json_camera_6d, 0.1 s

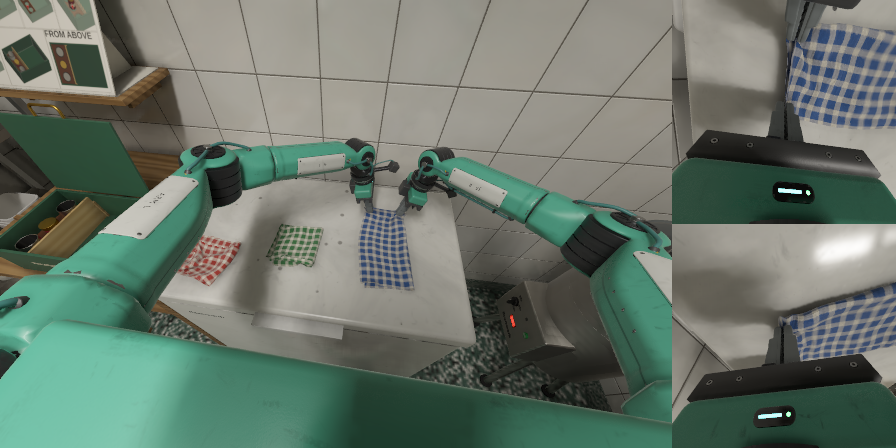R 211 -42 820, -26 59 77, -13 77 -63, 2. L 112 -56 828, 25 65 72, -17 76 -63, 2. Base. Head 9 52. Camera 654, 0 -62 -79
{"right": {"position": [0.211, -0.042, 0.820], "rotation": [0.957, 0.264, 0.120, -0.132, 0.765, -0.630], "gripper": 0.002}, "left": {"position": [0.112, -0.056, 0.828], "rotation": [0.954, -0.033, -0.297, -0.168, 0.761, -0.626], "gripper": 0.002}, "base": [0.000, 0.000, 0.000], "head": [0.150, 0.901]}

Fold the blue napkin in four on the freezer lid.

{"right": {"position": [0.212, -0.048, 0.810], "rotation": [0.956, 0.268, 0.121, -0.138, 0.771, -0.622], "gripper": 0.003}, "left": {"position": [0.111, -0.061, 0.817], "rotation": [0.954, -0.029, -0.297, -0.169, 0.768, -0.618], "gripper": 0.003}, "base": [0.000, 0.000, 0.000], "head": [0.150, 0.901]}
